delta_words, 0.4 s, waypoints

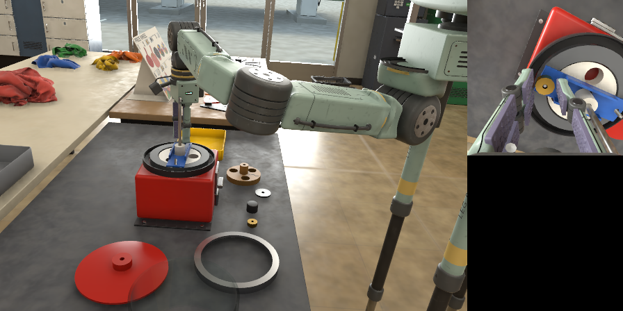R -109 378 942, 0 100 0, 38 0 -92, 29. Base. Camera 554, 2 42 91, 100 -6 0

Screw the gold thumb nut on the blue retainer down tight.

R right 0 ccw 38 close 13
